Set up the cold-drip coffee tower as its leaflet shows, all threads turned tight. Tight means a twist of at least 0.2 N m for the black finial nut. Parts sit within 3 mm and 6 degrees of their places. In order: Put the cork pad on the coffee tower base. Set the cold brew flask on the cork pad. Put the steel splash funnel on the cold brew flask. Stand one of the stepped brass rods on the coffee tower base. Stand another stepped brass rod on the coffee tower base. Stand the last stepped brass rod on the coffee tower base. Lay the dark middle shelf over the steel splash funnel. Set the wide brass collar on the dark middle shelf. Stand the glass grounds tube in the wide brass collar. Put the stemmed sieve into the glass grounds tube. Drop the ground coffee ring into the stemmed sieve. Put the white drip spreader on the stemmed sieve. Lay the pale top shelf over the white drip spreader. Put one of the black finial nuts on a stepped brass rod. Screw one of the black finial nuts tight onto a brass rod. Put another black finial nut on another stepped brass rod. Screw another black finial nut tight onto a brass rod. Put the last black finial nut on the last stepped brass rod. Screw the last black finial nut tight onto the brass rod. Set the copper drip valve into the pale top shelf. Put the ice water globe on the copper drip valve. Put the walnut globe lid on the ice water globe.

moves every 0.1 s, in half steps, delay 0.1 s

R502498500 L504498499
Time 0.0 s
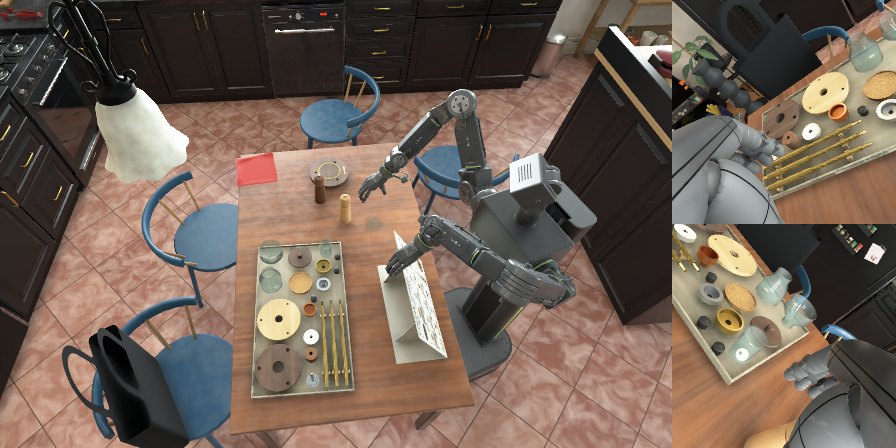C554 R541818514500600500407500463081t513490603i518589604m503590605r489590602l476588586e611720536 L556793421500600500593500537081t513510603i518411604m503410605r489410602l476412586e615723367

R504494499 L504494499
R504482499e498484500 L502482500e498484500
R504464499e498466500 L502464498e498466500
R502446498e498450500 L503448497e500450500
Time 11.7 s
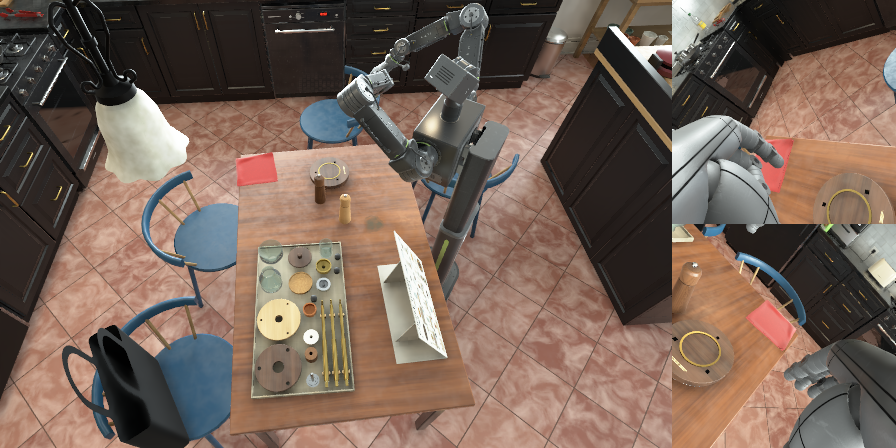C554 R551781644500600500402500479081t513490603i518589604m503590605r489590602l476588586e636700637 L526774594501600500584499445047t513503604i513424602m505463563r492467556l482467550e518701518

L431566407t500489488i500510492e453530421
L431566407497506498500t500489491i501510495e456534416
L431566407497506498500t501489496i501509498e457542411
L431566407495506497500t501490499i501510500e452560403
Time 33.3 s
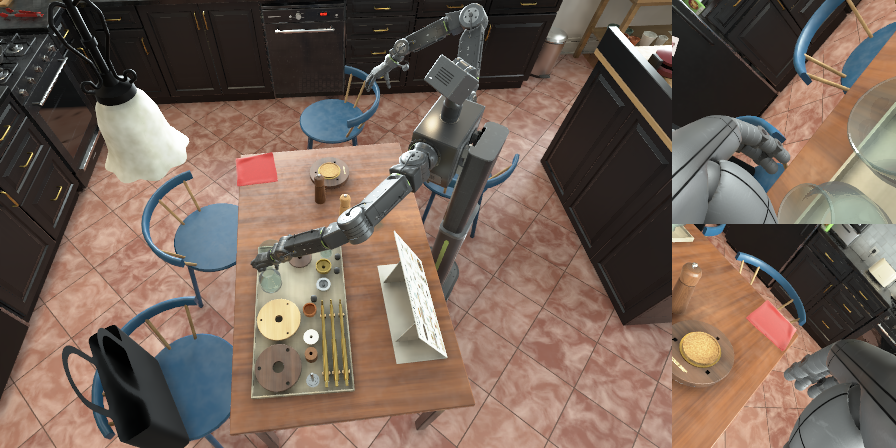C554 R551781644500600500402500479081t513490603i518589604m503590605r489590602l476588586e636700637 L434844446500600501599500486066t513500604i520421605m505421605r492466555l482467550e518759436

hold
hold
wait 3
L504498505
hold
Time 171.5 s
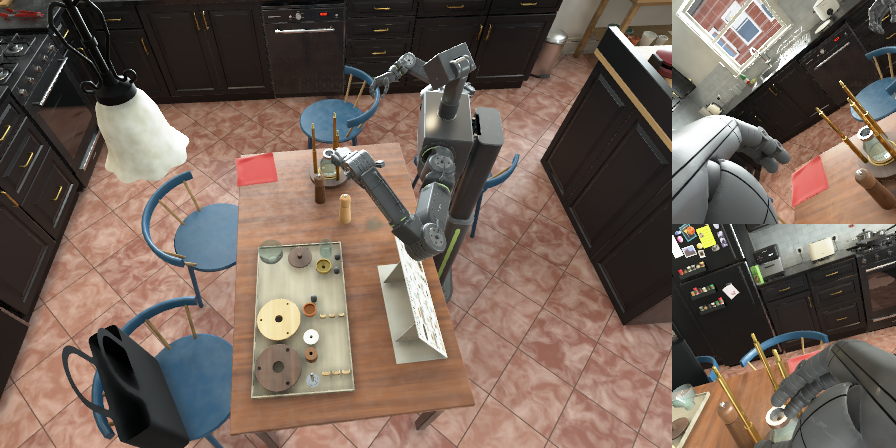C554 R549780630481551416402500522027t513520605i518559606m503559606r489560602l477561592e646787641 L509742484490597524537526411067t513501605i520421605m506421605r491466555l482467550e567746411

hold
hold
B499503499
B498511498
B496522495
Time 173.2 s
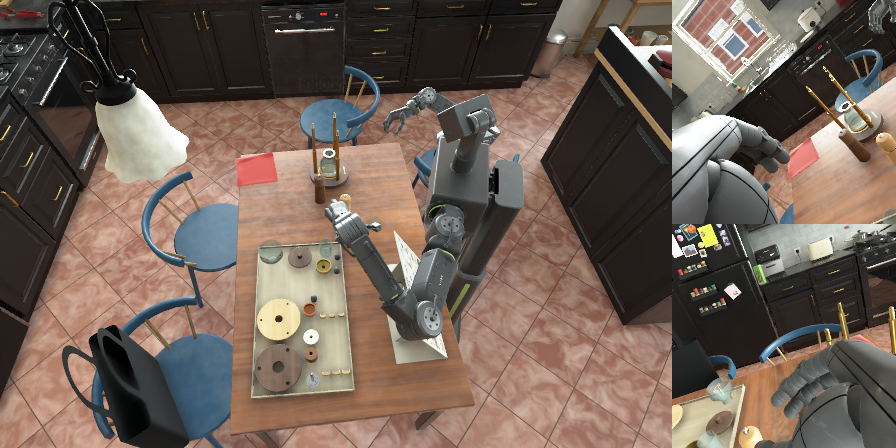C554 R560780568472551418405500532027t513520605i518559606m503559606r489560602l477561592e658787573 L505742427493597525527526407067t513501605i520421605m506421605r491466555l482467550e555746353

B497516496
hold
hold
hold
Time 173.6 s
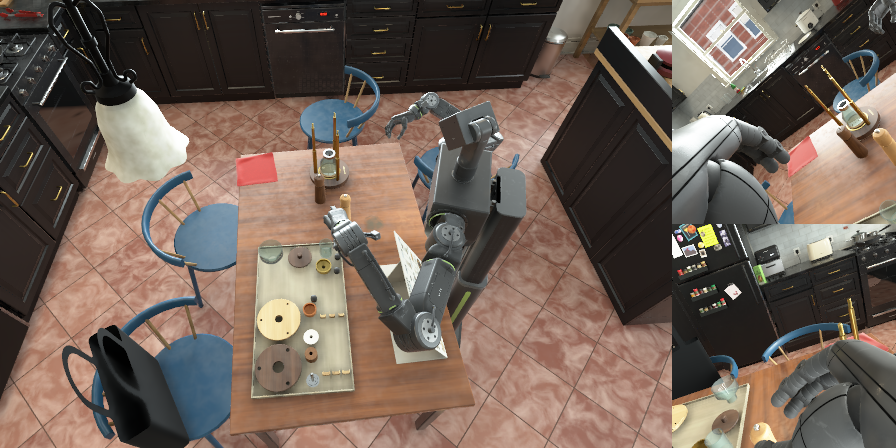C554 R561780564471550419406500533027t513520605i518559606m503559606r489560602l477561592e659787564 L504742423493597525526526407067t513501605i520421605m506421605r491466555l482467550e553745345

hold
hold
hold
E513500
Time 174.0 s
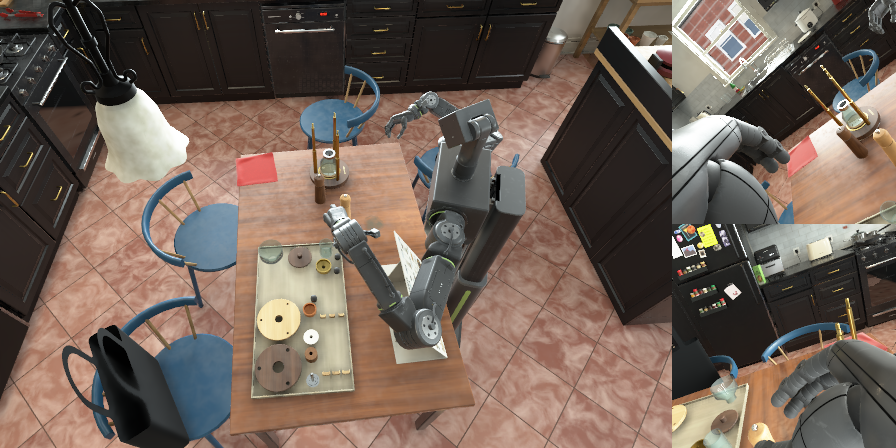C554 R561780564471550418406500533027t513520605i518559606m503559606r489560602l477561592e659787564 L504742424493597525526526407067t513501605i520421605m506421605r491466555l482467550e554746345

E539500
E573500
E604500
E626500
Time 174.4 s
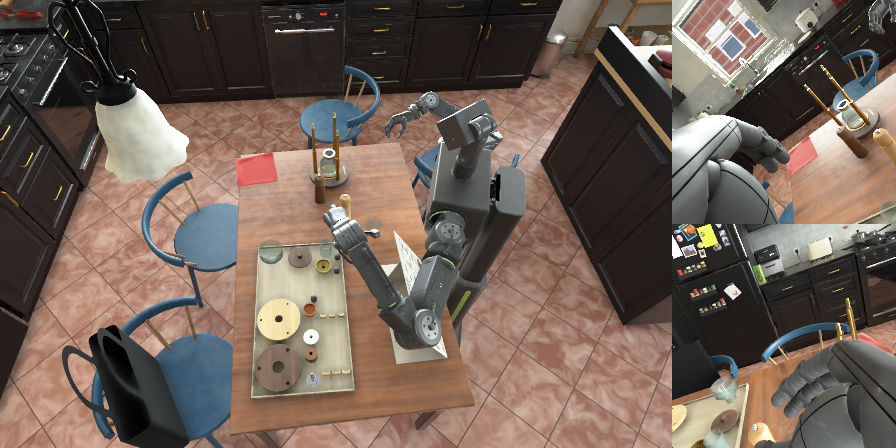C554 R561780564471550418406500533027t513520605i518559606m503559606r489560602l477561592e659787564 L504742424493597525526526407067t513501605i520421605m506421605r491466555l482467550e554746345

E633500
E625500
E602500
E567500
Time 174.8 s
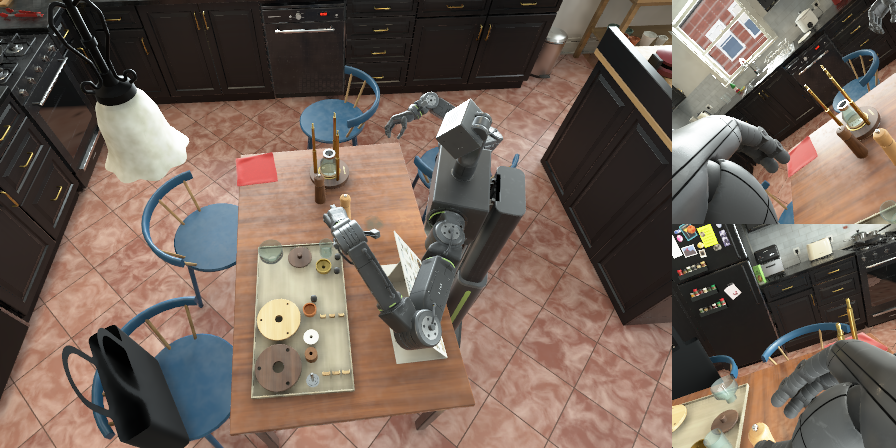C554 R561780564471550418406500533027t513520605i518559606m503559606r489560602l477561592e659787564 L504742424493597525526526407067t513501605i520421605m506421605r491466555l482467550e554746345

hold
hold
hold
hold
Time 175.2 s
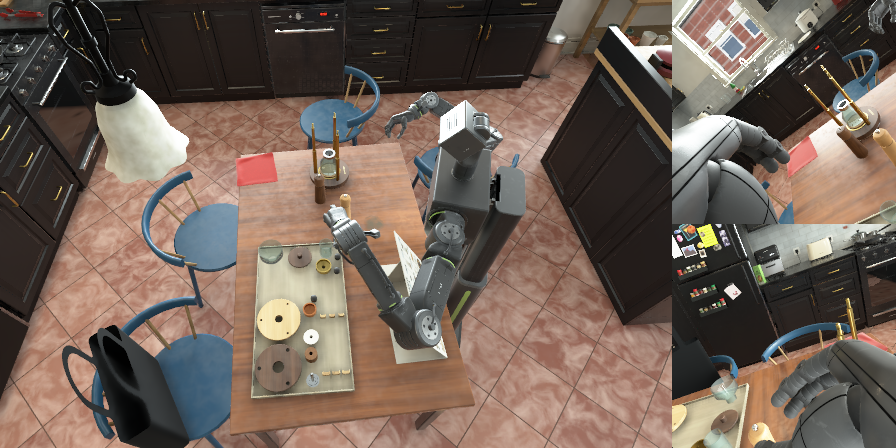C554 R561780564471550418406500533027t513520605i518559606m503559606r489560602l477561592e659787564 L504742424493597525526526407067t513501605i520421605m506421605r491466555l482467550e554746345

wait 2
L496518488500494500500t500501500i500498500m499499500
L488540476498486498500t500505500i500495500m499495500
L477568461497478496500
L471586450497472494500
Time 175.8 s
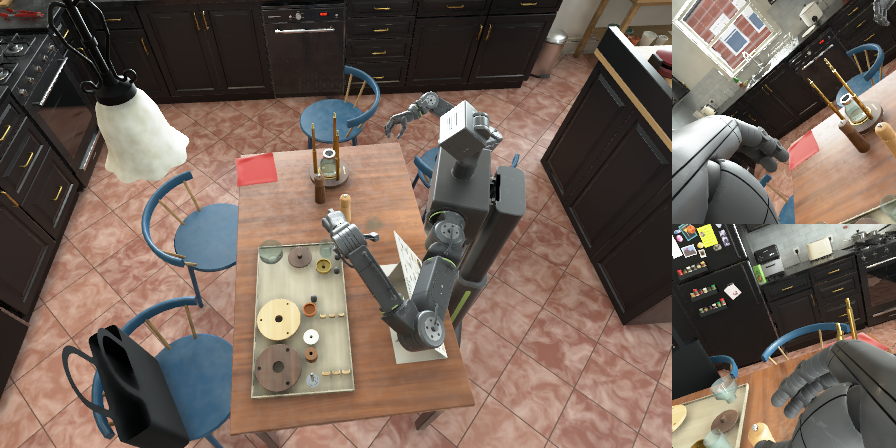C554 R561780564471550418406500533027t513520605i518559606m503559606r489560602l477561592e659787564 L502746421492597524531525408073t513504605i520418605m505418605r491466555l482467550e556746344

L466598443497468494500
L466604439495466495500
L464606439495466495500
L464608439495464495500
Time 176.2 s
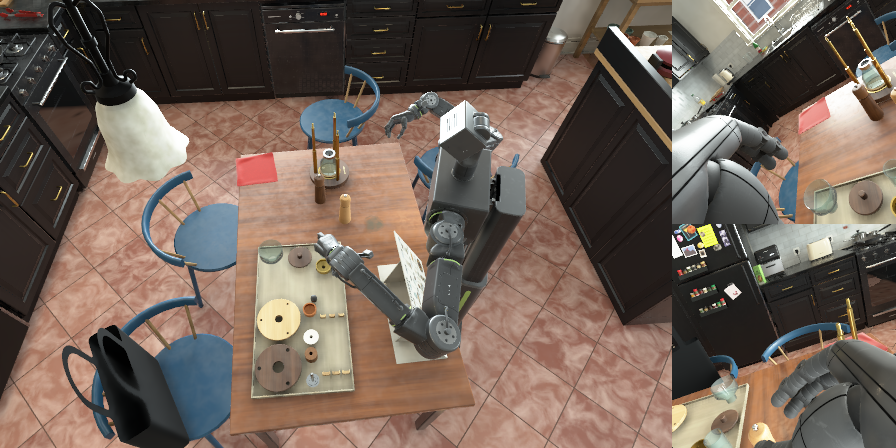C554 R561780564471550418406500533027t513520605i518559606m503559606r489560602l477561592e659787564 L496764412492597521549522415077t513506604i520416605m505416605r491466555l482467550e565748341

L463606437495464495500
L463606437495464495500
L463608437493464495500
L462608439493464495500
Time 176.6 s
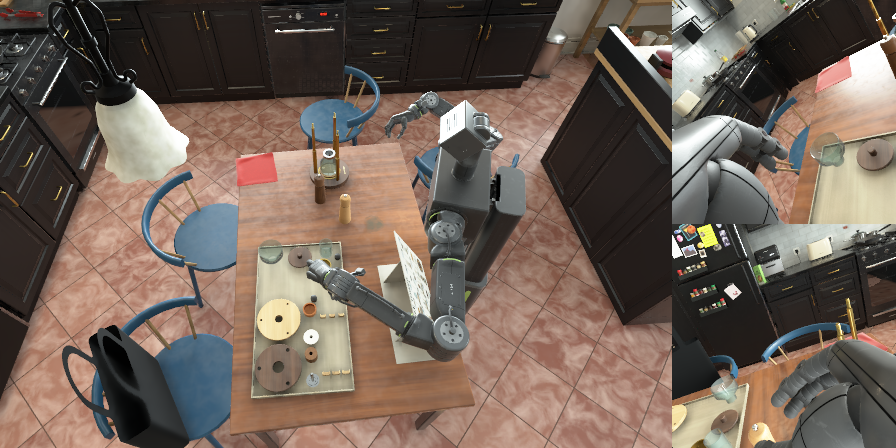C554 R561780564471550418406500533027t513520605i518559606m503559606r489560602l477561592e659787564 L489782401492598517566518427077t513506604i520416605m505416605r491466555l482467550e571747340

L462608439495464495500
L462608439495464495500
L462608439495464495500
L462608439493464497500
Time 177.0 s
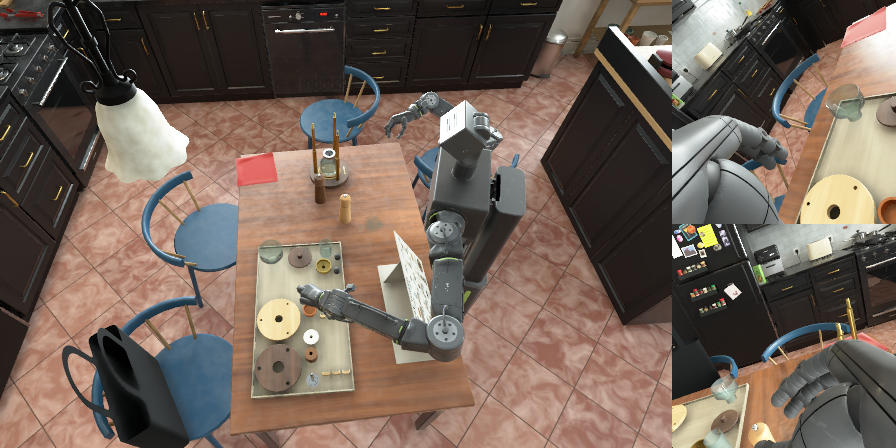C554 R561780564471550418406500533027t513520605i518559606m503559606r489560602l477561592e659787564 L482802390493599512581513443077t513506604i520416605m505416605r491466555l482467550e570748340

L461608437493464497500
L461606437495464495500
L462606439495464495500
L460608440495464495500
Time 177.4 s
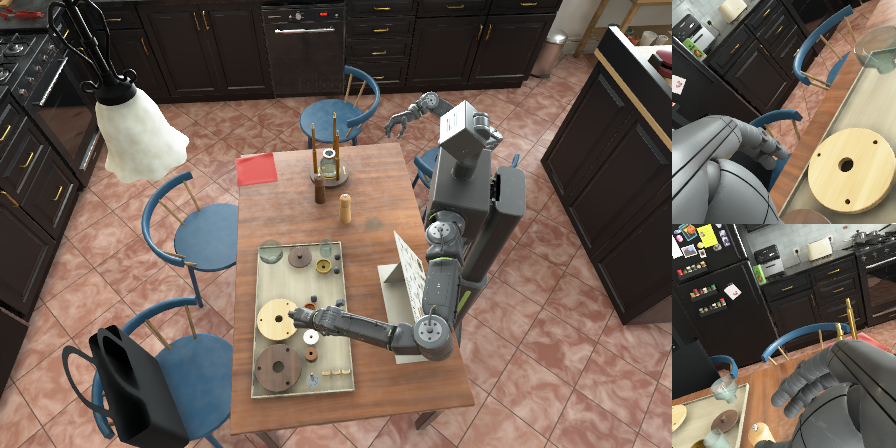C554 R561780564471550418406500533027t513520605i518559606m503559606r489560602l477561592e659787564 L475821379494599508592509461077t513506605i520416605m505416605r491466555l482467550e564750342

L460608440495464495500
L459608438495464495500
L459608438493464495500e436544529
L462606439493464497500
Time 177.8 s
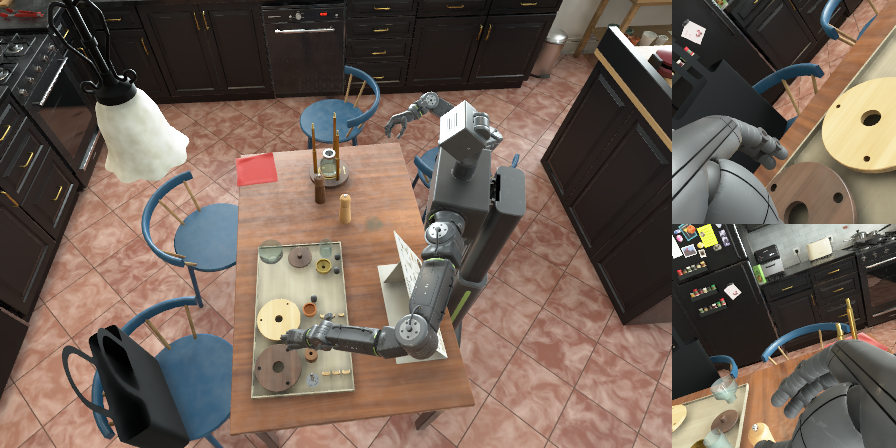C554 R561780564471550418406500533027t513520605i518559606m503559606r489560602l477561592e659787564 L469840369497600505598504481077t513506605i520416605m505416605r491466555l482467550e555756345

L463600447493466497500
L471596458495468497500
L479584473495474497500
L489566484496480499500
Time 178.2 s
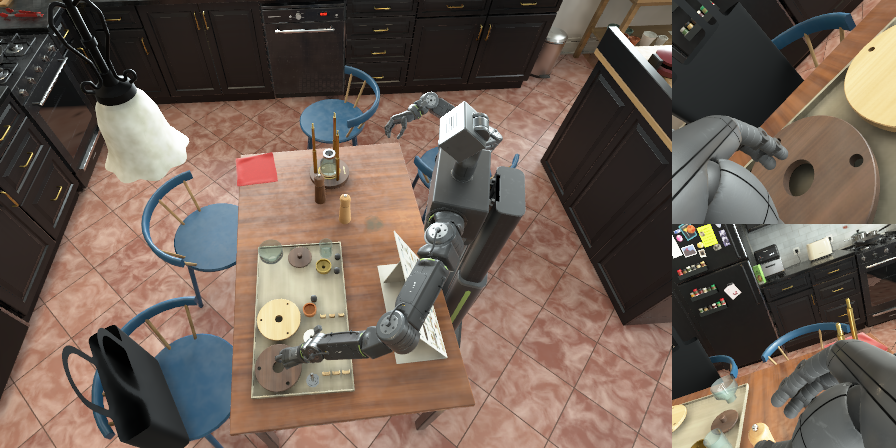C554 R561780564471550418406500533027t513520605i518559606m503559606r489560602l477561592e659787564 L463858360499600502600501500077t513506605i520416605m505416605r491466555l482467550e544765351

L495540493
L498518498498494500500
hold
hold
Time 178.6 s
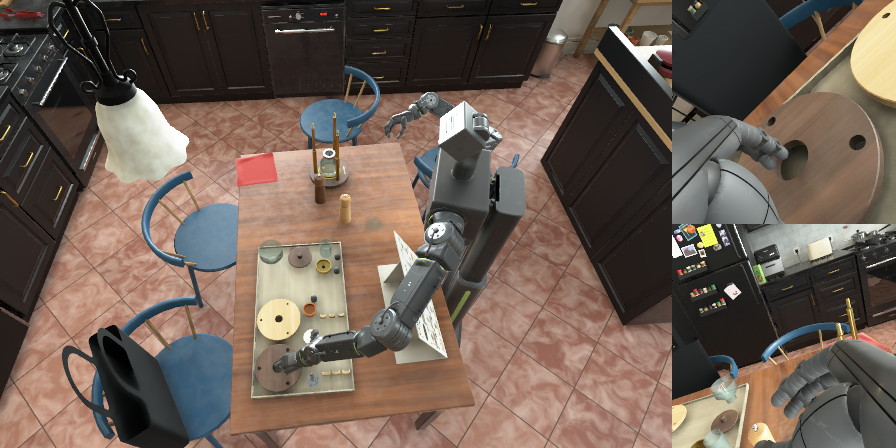C554 R561780564471550418406500533027t513520605i518559606m503559606r489560602l477561592e659787564 L462865359500600500600500507077t513506605i520416605m505416605r491466555l482467550e541771355

hold
hold
L500498500
L498496500
hold
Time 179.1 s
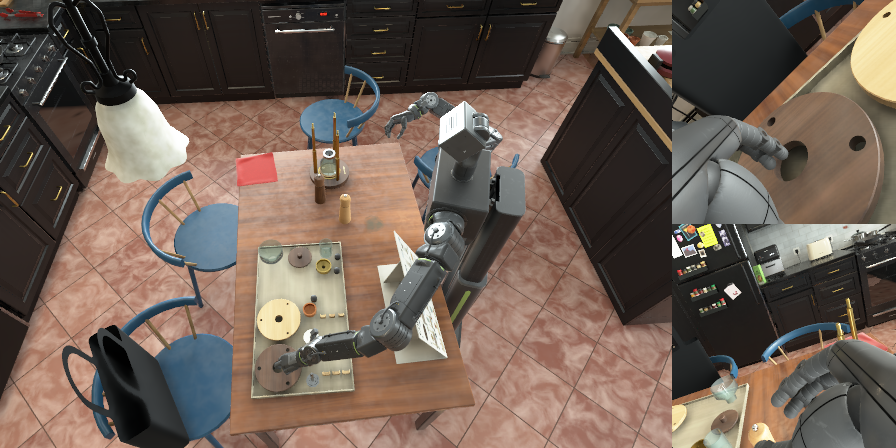C554 R561780564471550418406500533027t513520605i518559606m503559606r489560602l477561592e659787564 L462865359500600500600500507077t513506605i520416605m505416605r491466555l482467550e541772355

hold
hold
L504516501
L505532503
L505540503
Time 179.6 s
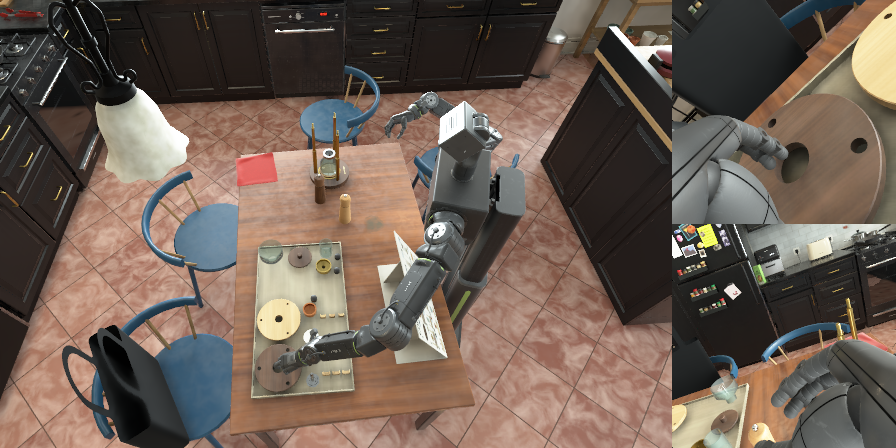C554 R561780564471550418406500533027t513520605i518559606m503559606r489560602l477561592e659787564 L461865359500600500600500507077t513506605i520416605m505416605r491466555l482467550e540772356

L503536504
L502522500
hold
hold
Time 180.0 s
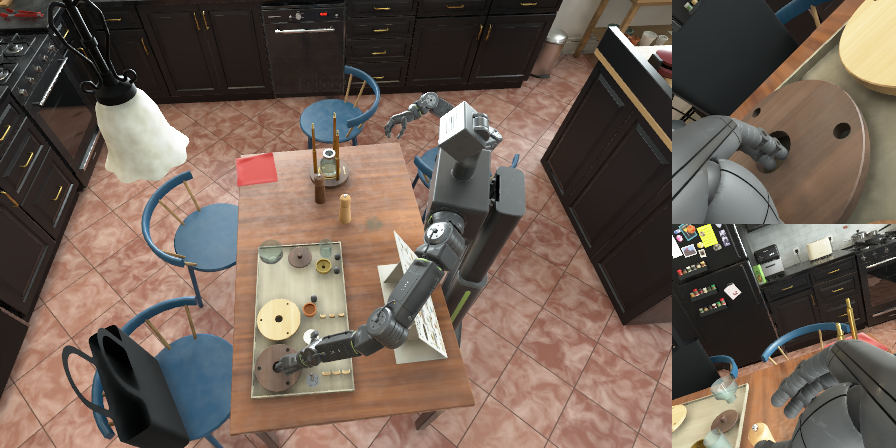C554 R561780564471550418406500533027t513520605i518559606m503559606r489560602l477561592e659787564 L462872359500600500600500507077t513506605i520416605m505416605r491466555l482467550e539776359

hold
hold
Lt500495500i500505500m500506500
hold
Li500505500m500506500
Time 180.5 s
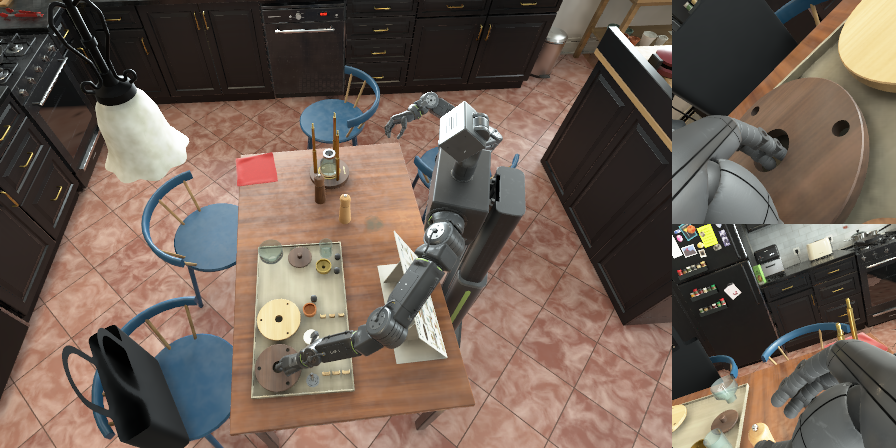C554 R561780564471550418406500533027t513520605i518559606m503559606r489560602l477561592e659787564 L462872359500600500600500507072t513503605i519419605m505419605r491466555l482467550e538776359

Lt500496500i500505500m500505501
Lt500496500i500505500m500505500
Lt500495500i500505500m500505500
Lt500501500i500505500m501500500
Lt500494500i500503500m500503500
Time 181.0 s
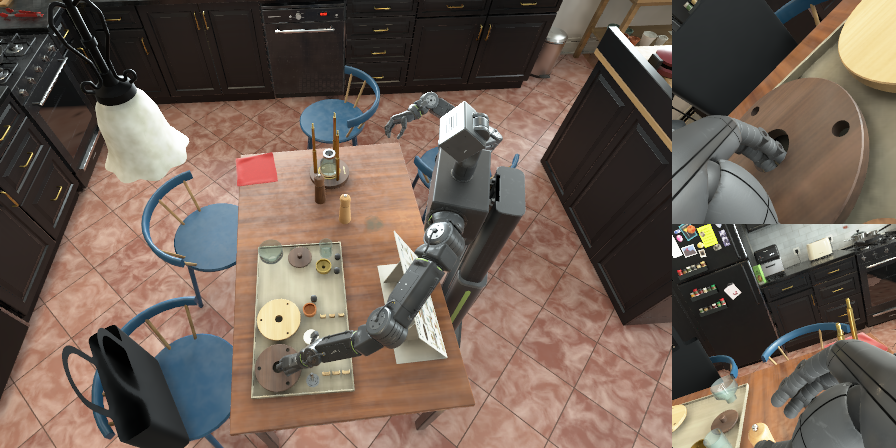C554 R561780564471550418406500533027t513520605i518559606m503559606r489560602l477561592e659787564 L462872359500600500600500507062t513500604i519426605m505424605r491466555l482467550e538776359

Lt501480500i500508500m500509499r500500498l501500499
Lt502466496i499514499m499515497l501500498
Lt502465495i499516499m500516497r500500498
Lt502465494i499518499m499517497r500500498l501500498
L502498500r500500498l500500498
Li499519498r500500498
Lr500500498l500500498
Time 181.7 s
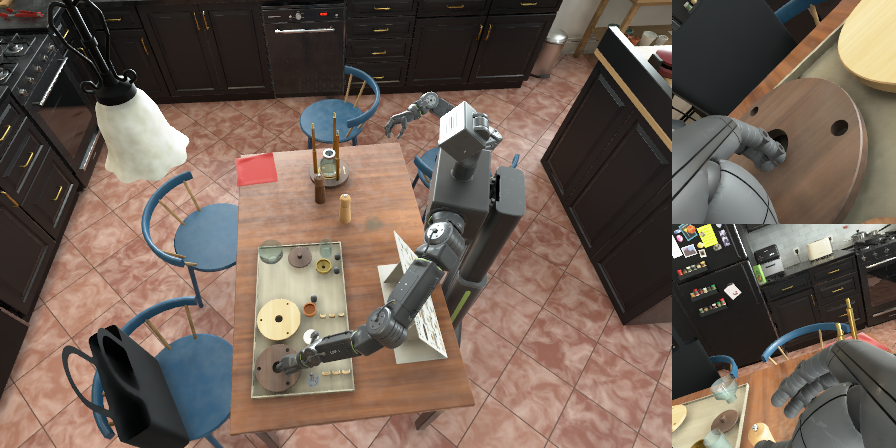C554 R561780564471550418406500533027t513520605i518559606m503559606r489560602l477561592e659787564 L462872359500600500600500507057t513496605i519426605m505426605r491466552l482467546e538776359

hold
Lm500517497r500500498l500499498
hold
hold
L504500499r500499498l500499499
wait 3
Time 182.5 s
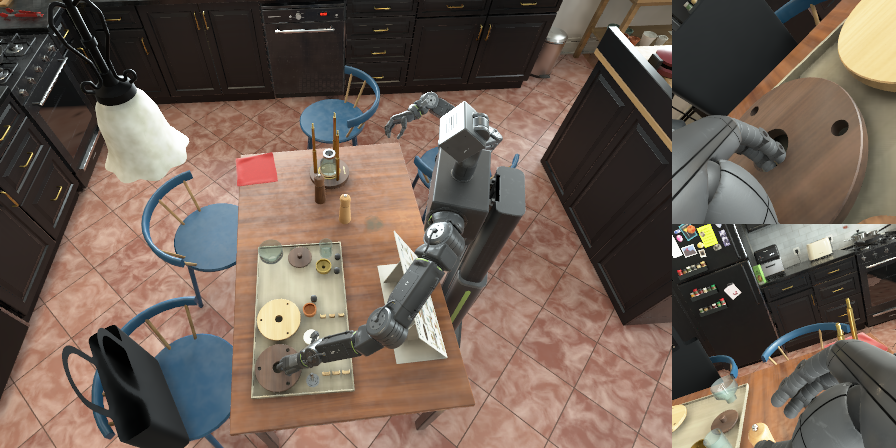C554 R561780564471550418406500533027t513520605i518559606m503559606r489560602l477561592e659787564 L462872359500600500600500507057t513496605i519426605m506426605r492465548l482465543e539776359

hold
L502478500
L500454500500502500500
L500428510500512500500
L505416528500522500500
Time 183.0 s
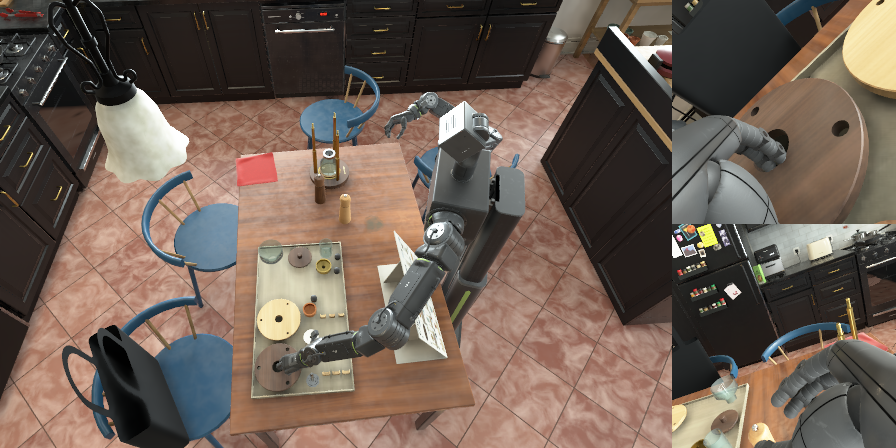C554 R561780564472550418406500533027t513520605i518559606m503559606r489560602l477561592e659788564 L462868359500600500600500507057t513496605i520426605m506426605r492465548l482465543e540774357

L507418558500530500500
L508426586502534500500
L509434606502536500500
L509440614502536500500
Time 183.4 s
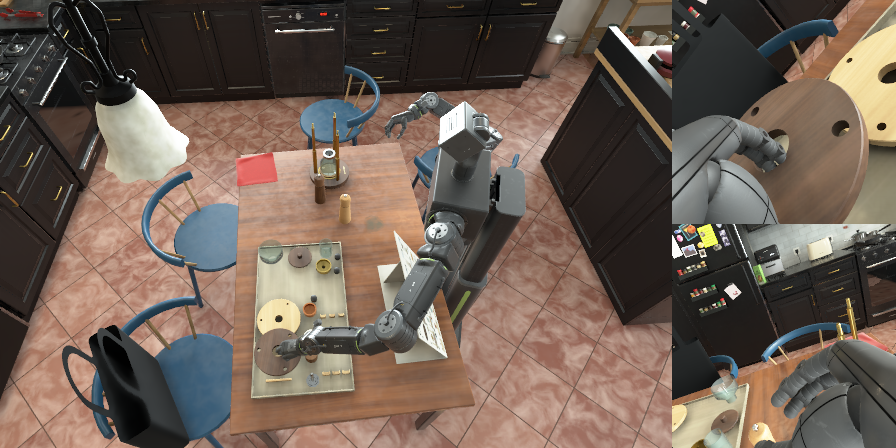C554 R561780564471550418406500533027t513520605i518559606m503559606r489560602l477561592e659788564 L463855369500600499599500489057t513496605i520427605m506426605r492465548l482465543e543766352

L509442616502536502500
L509442618502536502500
L511442618502536502500e485484507
L511444616500536500500
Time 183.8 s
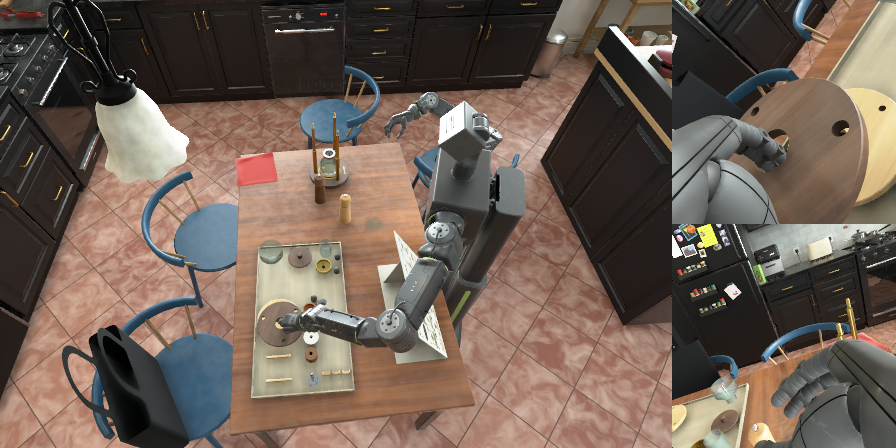C554 R561780564471550418406500533027t513520605i518559606m503559606r489560602l477561592e659787564 L464845389500600500595500469057t513496605i520427605m506426605r492465548l482465543e543763351

L510448608500534500500
L508454596502530500500
L506462574502522500500
L507472556502516500500
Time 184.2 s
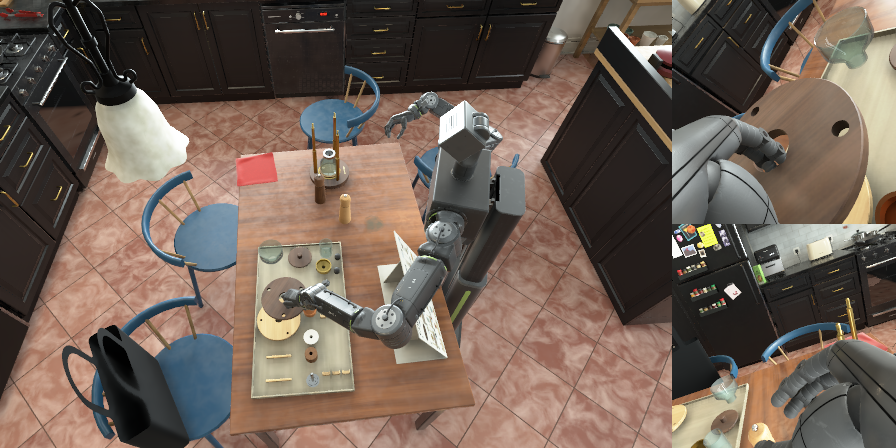C554 R561780564471550418406500533027t513520605i518559606m503559606r489560602l477561592e659787564 L466837407500600499587499451057t513496605i520427605m506426605r492465548l482465543e540761353

L505482532502510502500
hold
hold
hold
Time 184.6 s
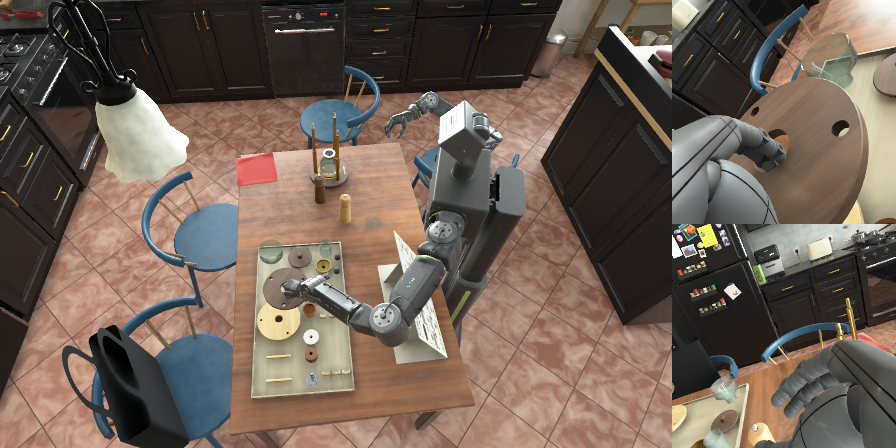C554 R561780564471550418406500533027t513520605i518559606m503559606r489560602l477561592e659787564 L466834412500600500584500446057t513496605i520427605m506426605r492465548l482465543e538761355

hold
B501497497
B505487490
B510473480
B515460470
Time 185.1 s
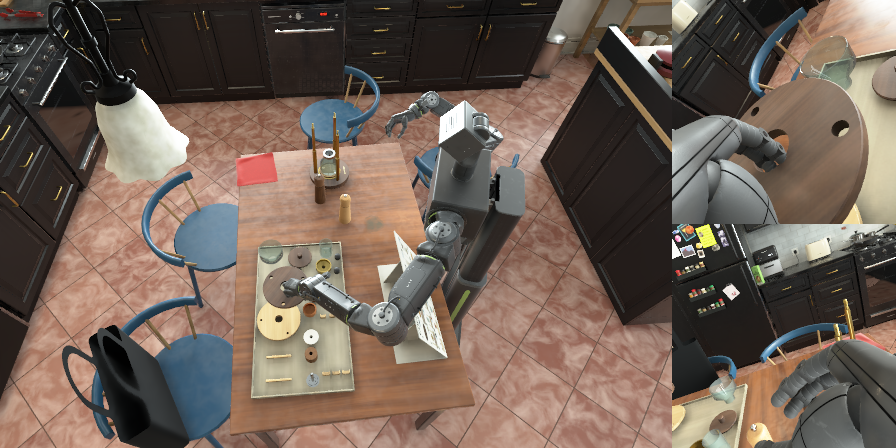C554 R562780566470551419406500534027t513520605i518559606m503559606r489560602l477561592e660787566 L466834415500600501583500445057t513496605i520427605m506426605r492465548l482465543e536761358

B518451462
B519445458
B519444458
B519448460
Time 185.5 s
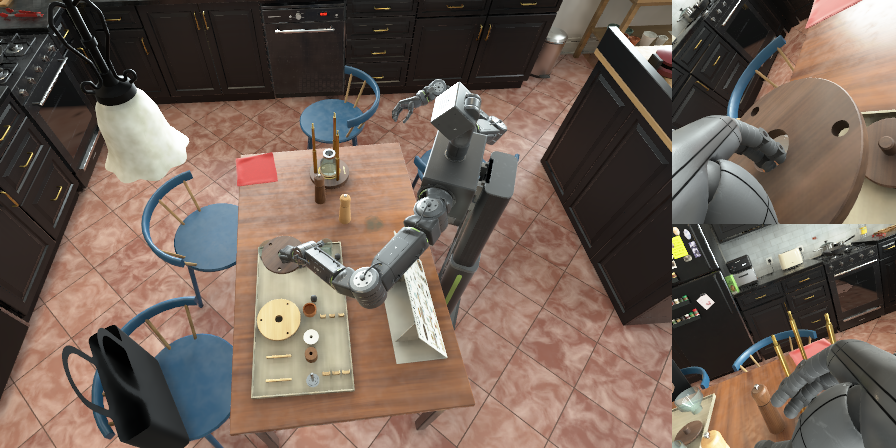C554 R571781594462550422410500544027t513520605i518559606m503559606r489560602l477561592e669787581 L460834454500600500577500436057t513496605i520427605m506426605r492465548l482465543e524761388

B516456466
B512466474
B507480484
hold
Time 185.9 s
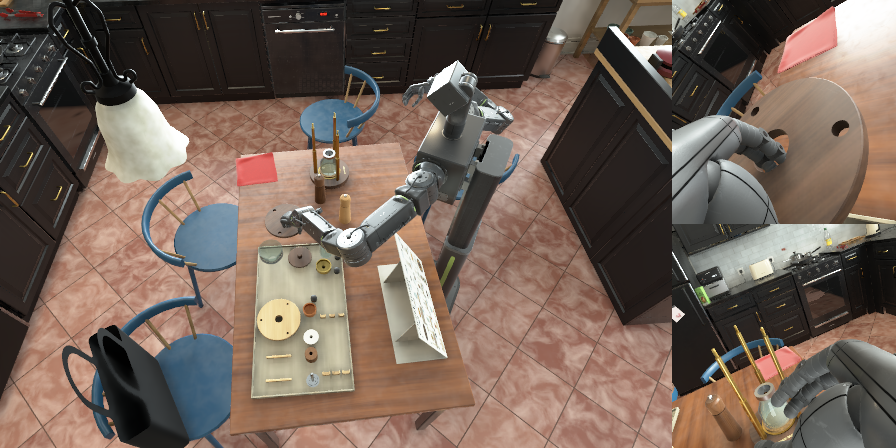C554 R584781618454550426415500553027t513520605i518559606m503559606r489560602l477561592e679787595 L458834490500600500570500429057t513496605i520427605m506426605r492465548l482465543e516761417

hold
hold
hold
hold
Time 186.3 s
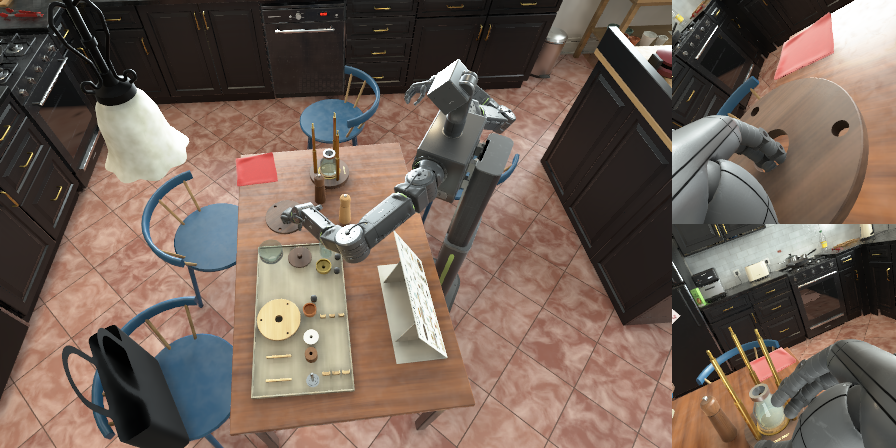C554 R585780618454551427416500554027t513520605i518559606m503559606r489560602l477561592e681787596 L458834492500600500570500428057t513496605i520427605m506426605r492465548l482465543e515761420

hold
hold
hold
hold
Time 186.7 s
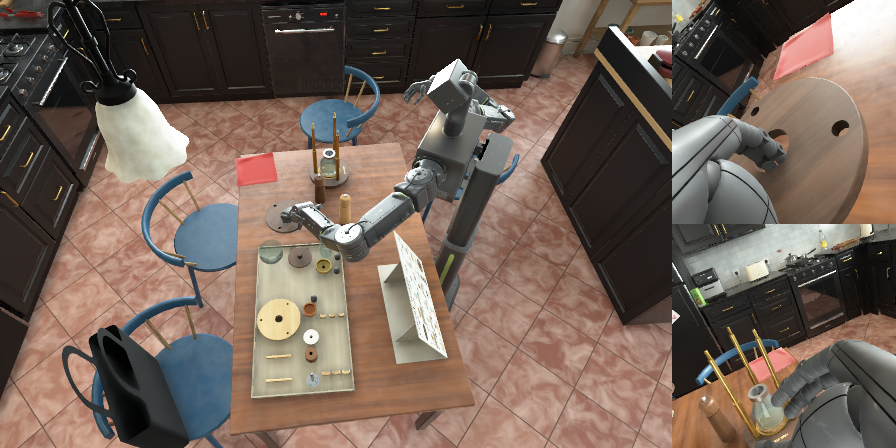C554 R585781619454550427416500554027t513520605i518559606m503559606r489560602l477561592e680787596 L458834493500600500570500428057t513496605i520427605m506426605r492465548l482465543e515761420

hold
hold
hold
L508484518500506500500
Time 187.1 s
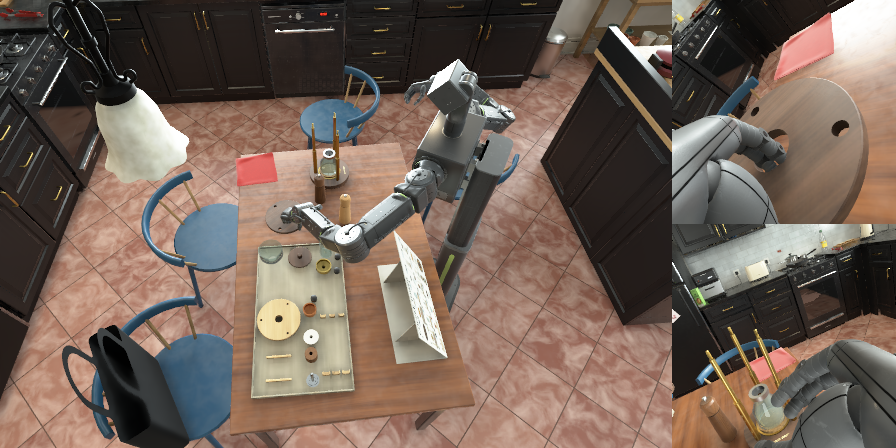C554 R585780619454550427416500554027t513520605i518559606m503559606r489560602l477561592e680787596 L458834493500600500570500428057t513496605i520427605m506426605r492465548l482465543e515761420

L514470540500512500500
L521450567501522502500
L527438586501528502500
L532428597501532502500
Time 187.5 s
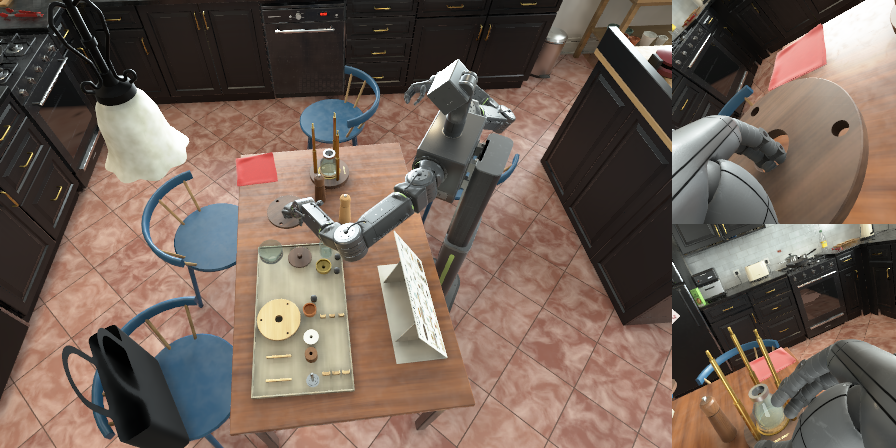C554 R585780619454550427416500554027t513520605i518559606m503559606r489560602l477561592e680787596 L460830498500600500565500424057t513496605i520427605m506426605r492465548l482465543e513760422

L534426603500532500500
L535424605502532499500
L535424605502534499500e460478560
L533424605503534501500
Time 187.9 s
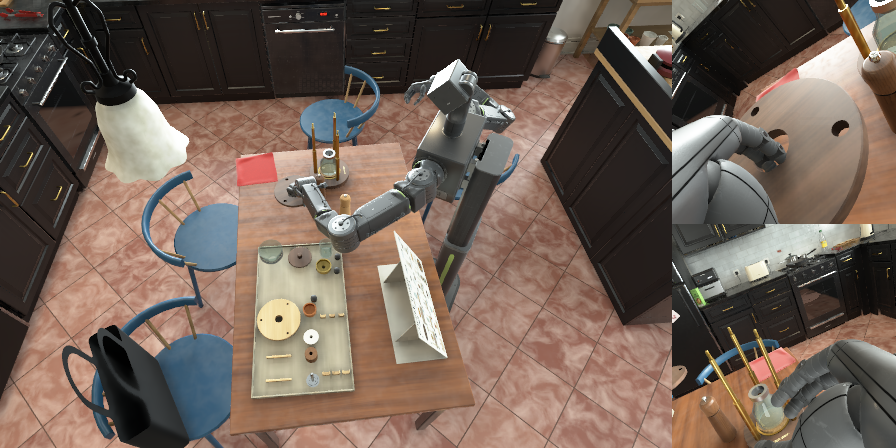C554 R585780619454550427416500554027t513520605i518559606m503559606r489560602l477561592e680787596 L465818516500600500549500413057t513496605i520427605m506426605r492465548l482465543e508759429

L532424604501534502500
L534426603500532500500t503466494r500499499l500500499
L534426603500532500500
L534424603502534499500
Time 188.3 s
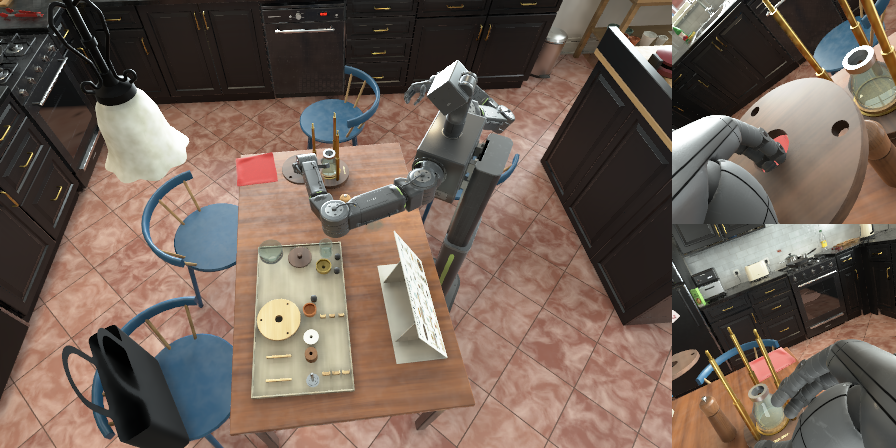C554 R585780619454550427416500554027t513520605i518559606m503559606r489560602l477561592e680788597 L471805534500600500531500405057t513496605i520427605m506426605r492465548l482465543e501755441

L534424603503534501500
L534424603503534501500
L534426603503532501500e485470599
L534426603503532501500
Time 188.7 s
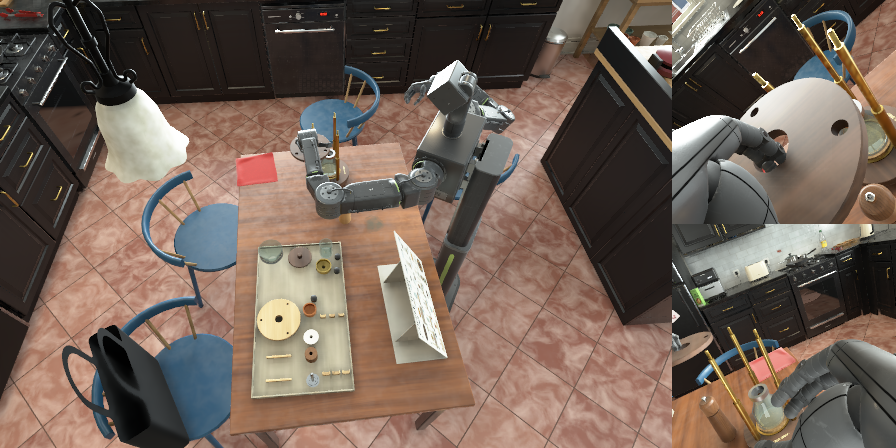C554 R585780619454550427416500554027t513520605i518559606m503559606r489560602l477561592e680788597 L477793552500600500511500401057t513496605i520427605m506426605r492464547l481465543e497751457

L534426603503532501500
L534426603503534501500
L534432603503536501500
L530460594501538502500
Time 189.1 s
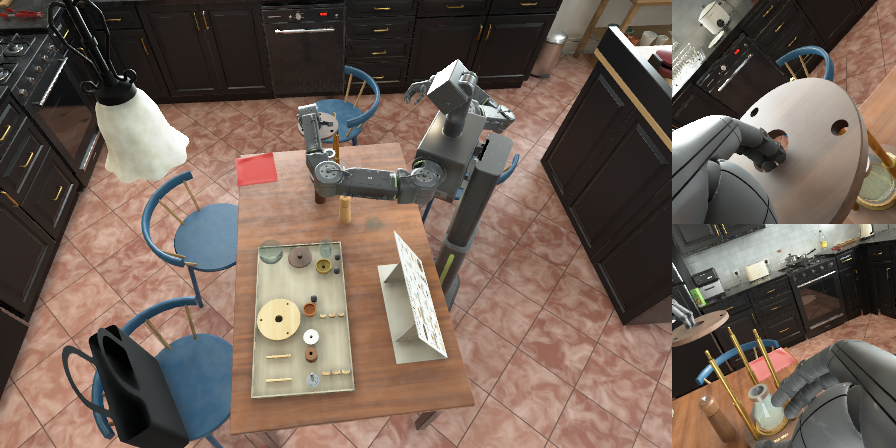C554 R585780619454550427416500554027t513520605i518559606m503559606r489560602l477561592e680788596 L483780571500600500491500400057t514496605i520427605m506426605r492464547l481465543e496746476

L527494580500540500500
L519530555500536500500
L512552530503528501500e513530547
L506558508503518501500e505528522
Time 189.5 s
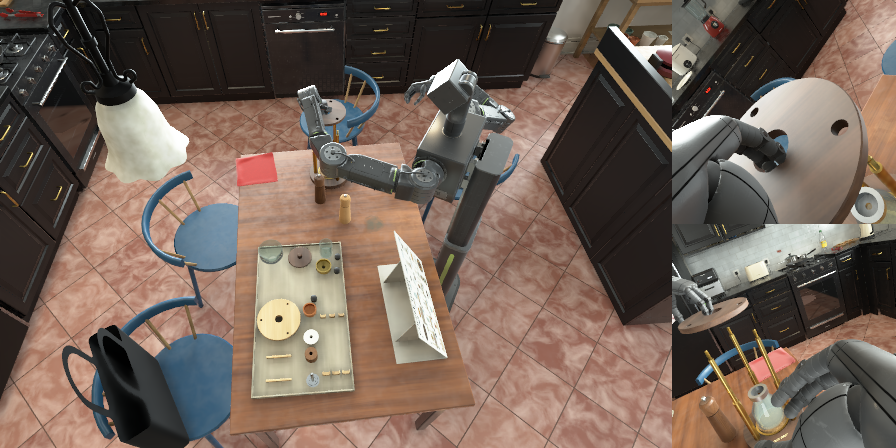C554 R585781619454550427416500554027t513520605i518559606m503559606r489560602l477561592e680788596 L488777586500600499468500405057t514496605i520427605m506426605r492464547l481465543e500746495

L502550499
L500530496
L501514497
hold
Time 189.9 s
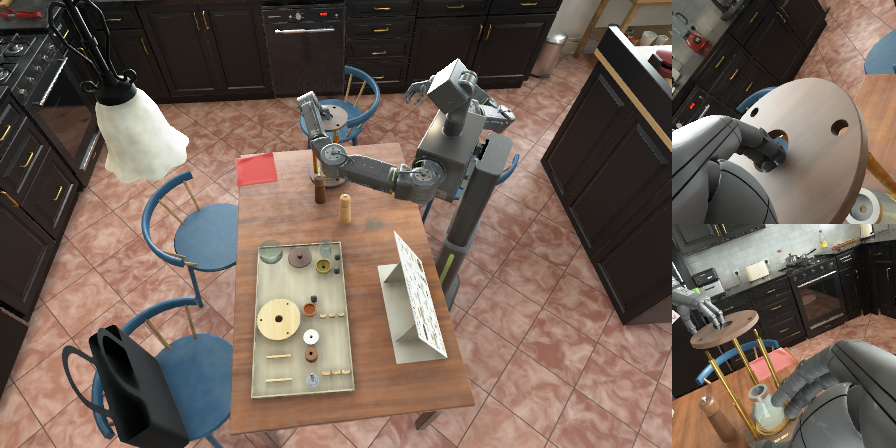C554 R585780619454550427416500554027t513520605i518559606m503559606r489560602l477561592e681787596 L488786588500600500460500408057t514496605i520427605m506426605r492464547l481465543e501751498

hold
hold
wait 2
L502498495
L501496493
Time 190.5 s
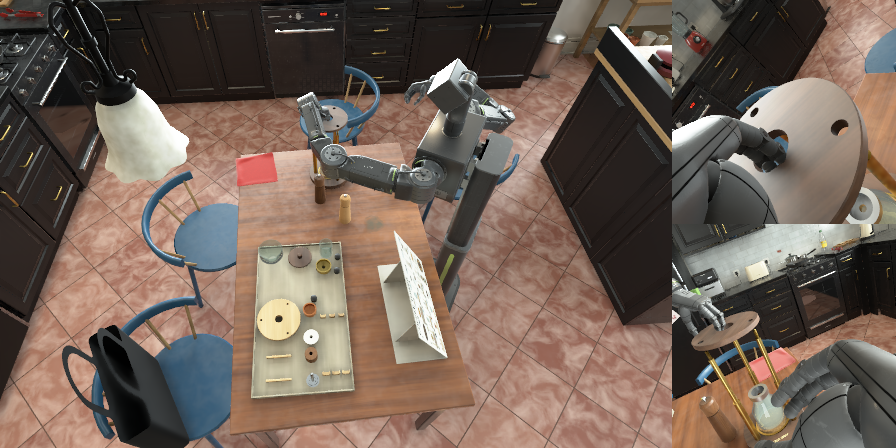C554 R585780619454550427416500554027t513520605i518559606m503559606r489560602l477561592e681787596 L488787588500600500460500408057t514496605i520427605m506426605r492464547l481465543e501751498

Lt501466494
hold
hold
hold
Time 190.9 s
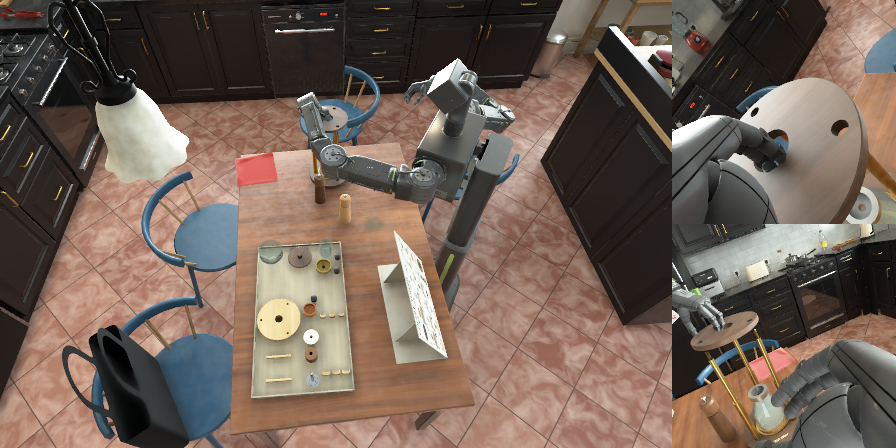C554 R585780619454550427416500554027t513520605i518559606m503559606r489560602l477561592e680787596 L488787587500600500460500408057t513497605i520427605m506426605r492464547l481465543e501751497

L500502500495502498500
L499506503492502497500
L499508503492502497500
L503510501
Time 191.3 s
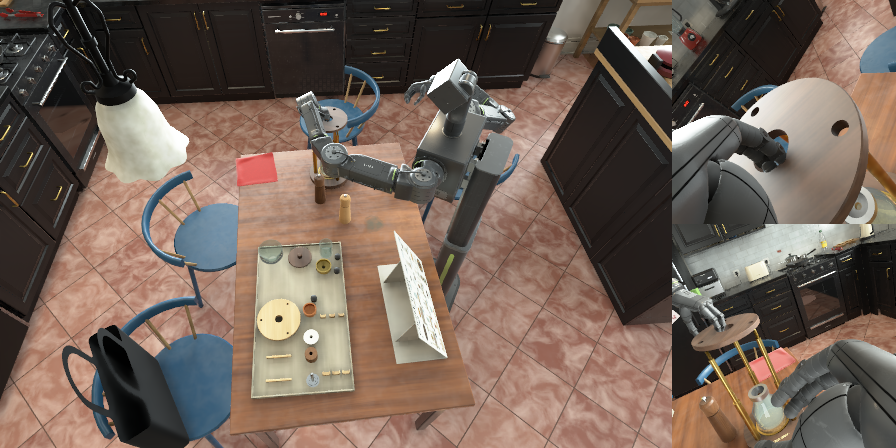C554 R585780619454550427416500554027t513520605i518559606m503559606r489560602l477561592e680787596 L488788588501600497459498409057t513497605i520427605m506426605r492464547l481465543e501751499

L501512497498500501500
L502514495
L500514496
L501516497
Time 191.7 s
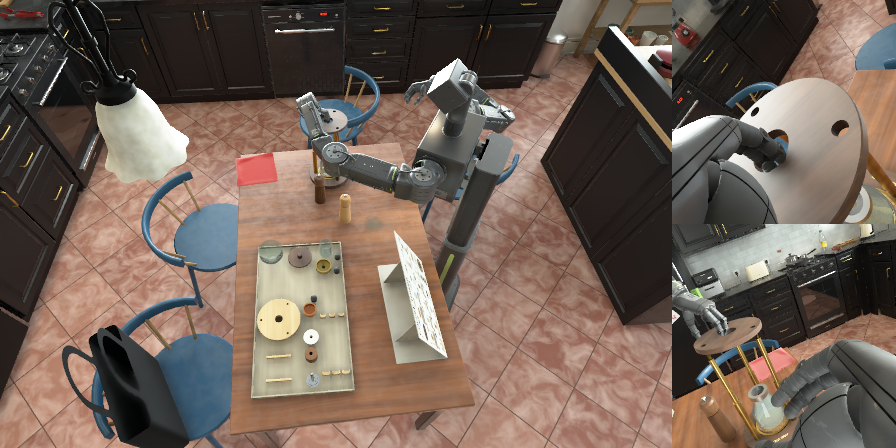C554 R585780619454550427416500554027t513520605i518559606m503559606r489560602l477561592e681787596 L488790588501600495459496409057t513497605i520427605m506426605r492464547l481465543e502752501

L502516499
L503516497
L503510497
hold
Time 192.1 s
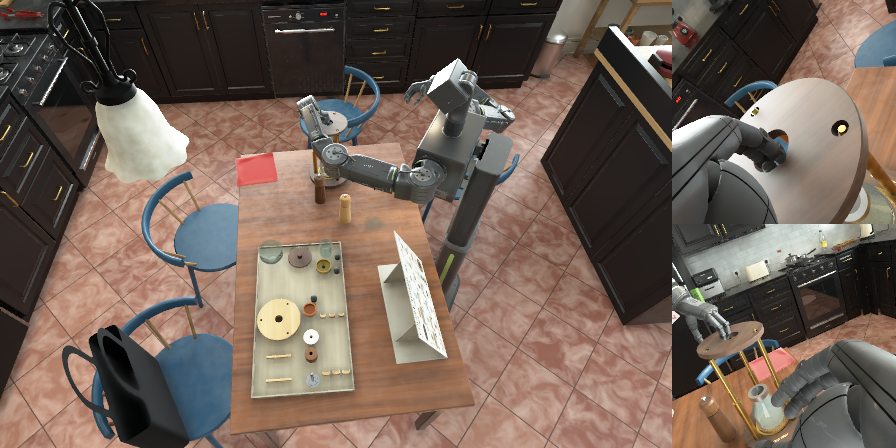C554 R585781619454550427416500554027t513520605i518559606m503559606r489560602l477561592e680787596 L488793588501600495459496409057t513497605i520427605m506426605r492464547l481465543e502753501

hold
hold
L501500497
hold
L501504497
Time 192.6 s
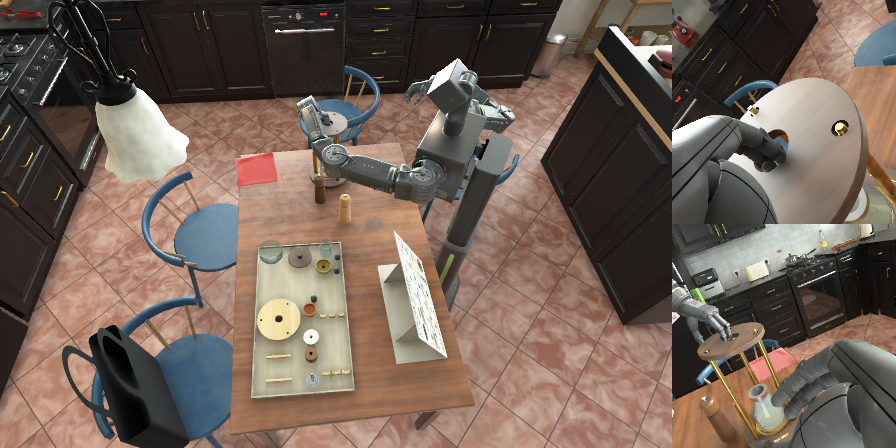C554 R585780619454550427416500554027t513520605i518559606m503559606r489560602l477561592e680787596 L488794588501600495459496409057t513497605i520427605m506426605r492464547l481465543e502754501

L501504497
hold
L500500496
hold
